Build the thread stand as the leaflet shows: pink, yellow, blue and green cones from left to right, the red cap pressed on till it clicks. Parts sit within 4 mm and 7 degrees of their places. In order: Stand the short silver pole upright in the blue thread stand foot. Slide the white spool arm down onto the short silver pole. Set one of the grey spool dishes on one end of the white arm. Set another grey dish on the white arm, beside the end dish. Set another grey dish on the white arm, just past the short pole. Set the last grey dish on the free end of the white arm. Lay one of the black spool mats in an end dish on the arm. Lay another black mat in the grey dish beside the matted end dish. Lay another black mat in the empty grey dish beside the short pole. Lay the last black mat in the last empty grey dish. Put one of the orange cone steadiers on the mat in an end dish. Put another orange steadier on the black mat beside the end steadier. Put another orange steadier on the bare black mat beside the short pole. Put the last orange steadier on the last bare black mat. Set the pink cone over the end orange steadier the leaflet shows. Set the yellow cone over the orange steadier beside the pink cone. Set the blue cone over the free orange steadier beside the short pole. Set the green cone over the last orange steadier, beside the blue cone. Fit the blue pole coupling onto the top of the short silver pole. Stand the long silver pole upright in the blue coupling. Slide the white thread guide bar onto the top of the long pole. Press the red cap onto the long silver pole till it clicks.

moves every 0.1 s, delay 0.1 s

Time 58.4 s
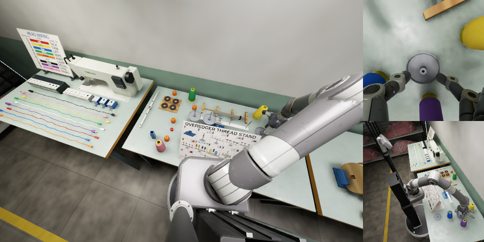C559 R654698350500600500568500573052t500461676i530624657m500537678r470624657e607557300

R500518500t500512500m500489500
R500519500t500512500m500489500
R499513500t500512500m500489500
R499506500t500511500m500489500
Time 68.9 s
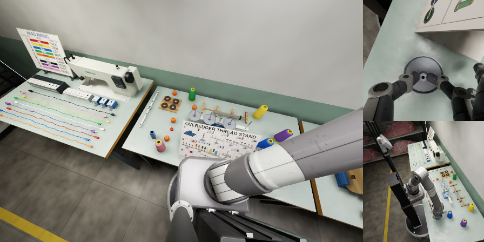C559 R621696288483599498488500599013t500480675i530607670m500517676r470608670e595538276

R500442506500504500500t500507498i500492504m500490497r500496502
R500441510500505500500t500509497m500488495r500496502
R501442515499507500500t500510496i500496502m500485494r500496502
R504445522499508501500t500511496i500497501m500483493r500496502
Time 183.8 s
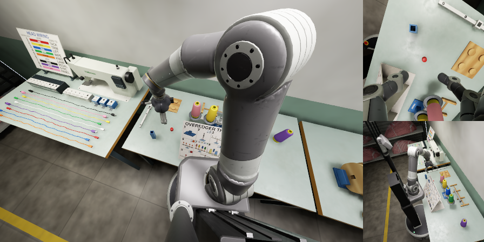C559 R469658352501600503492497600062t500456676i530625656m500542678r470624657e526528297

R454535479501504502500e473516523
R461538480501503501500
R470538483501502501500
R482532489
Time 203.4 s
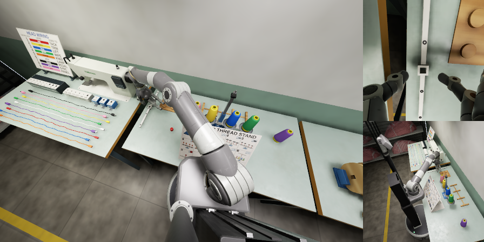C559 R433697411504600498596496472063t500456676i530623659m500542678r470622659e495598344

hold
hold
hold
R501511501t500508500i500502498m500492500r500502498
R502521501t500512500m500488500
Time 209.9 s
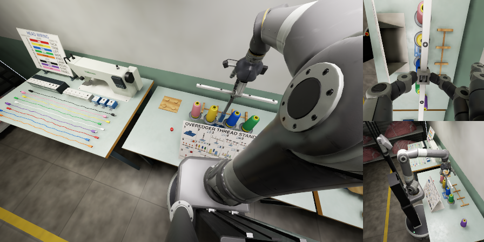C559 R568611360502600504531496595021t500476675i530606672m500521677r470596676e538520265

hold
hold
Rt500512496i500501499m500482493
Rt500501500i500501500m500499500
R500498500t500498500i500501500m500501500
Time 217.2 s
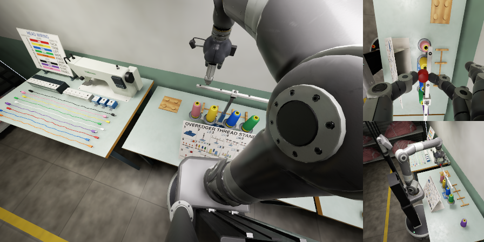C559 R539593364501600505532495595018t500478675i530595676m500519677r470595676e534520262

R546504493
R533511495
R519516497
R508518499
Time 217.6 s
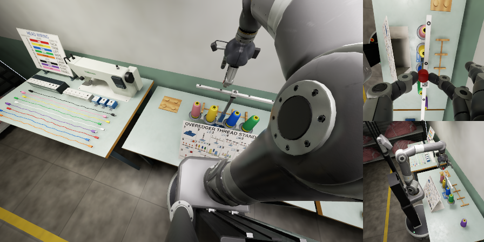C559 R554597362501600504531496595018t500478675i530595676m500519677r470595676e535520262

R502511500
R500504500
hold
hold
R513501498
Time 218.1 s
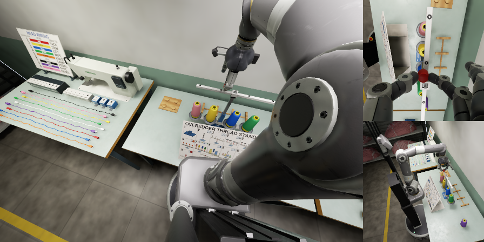C559 R555600362502600504531495595018t500478675i530595676m500519677r470595676e535520262

R527502496
R532503496500500499500
R527504497
R515506498
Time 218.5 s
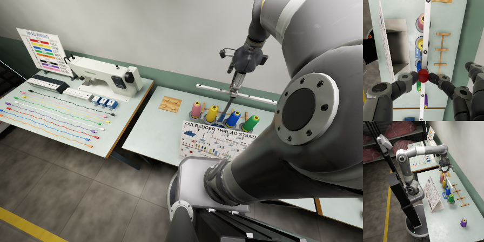C559 R565601360502600504531495595018t500478675i530595676m500519677r470595676e537520263

R505508499
R501509499
R499508500
R500508500
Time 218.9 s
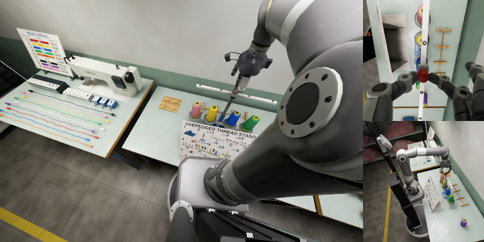C559 R568604359503600504531495595018t500478675i530595676m500519677r470595676e537520264

R500509500
R500508500
R500508500
R500508500500500500500
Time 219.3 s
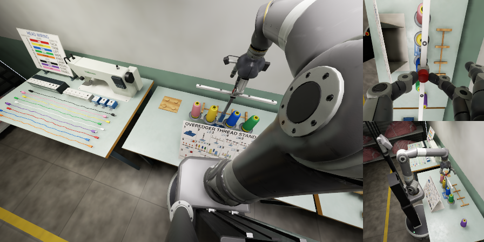C559 R568606360503600505531495595018t500478675i530595676m500519676r470595676e538520264

hold
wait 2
R500505500t500519492m500470486
R499503500t500507498m500489497
R499502500t500499500m500501500
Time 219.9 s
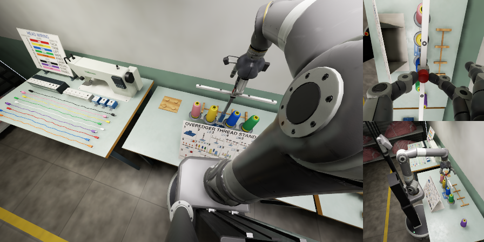C559 R568606360503600505531494595018t500478674i530595676m500519677r470595676e537520264

R500501500t500498500m500501500
R500500500t500497500m500502500
R500497500t500496500m500503500
R500487499t500486501i500514493m500514501r500514493
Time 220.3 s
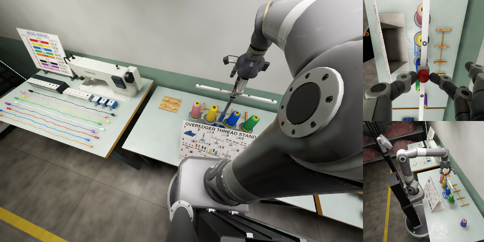C559 R568606360503600505531495595024t500475675i530595676m500523677r470595676e537520264

R500477498t500478501i500520489m500522501r500520489
R498465491i500522486r500522486e487500491
R496457483i500515489r500515489
R494454478i500510492r500511492
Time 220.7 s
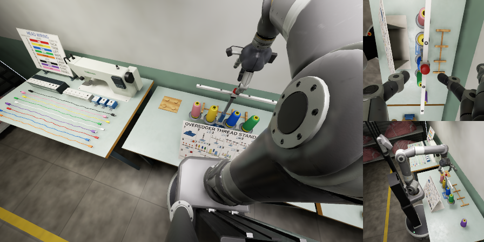C559 R567592356503600505531494595065t500455676i530618663m500544678r470617663e532520259

R493458477i500507495m500502500r500507495
R495467482
R497477488r500501499
R499489495
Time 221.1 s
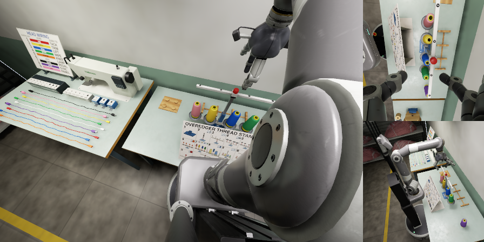C559 R565577348503600505531494595069t500453676i530623658m500545678r470623659e526521254

Ri500502498r500502498
Ri500502498r500503497
hold
hold
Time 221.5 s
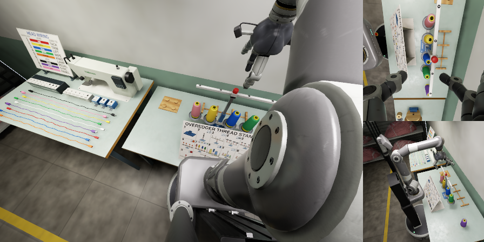C559 R564576348503600505531495595069t500453676i530623659m500545678r470622659e526521254

Ri500503497r500504496
hold
hold
hold
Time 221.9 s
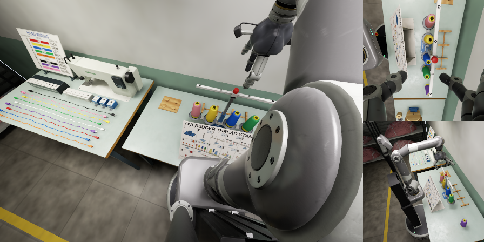C559 R564576348503600505531495595069t500453676i530623659m500545678r470622659e526521254

hold
hold
hold
hold
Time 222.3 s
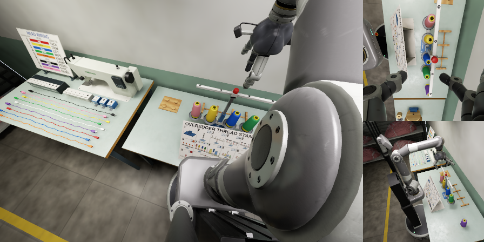C559 R564576348503600505531495595069t500453676i530622659m500545678r470622659e526521254

done
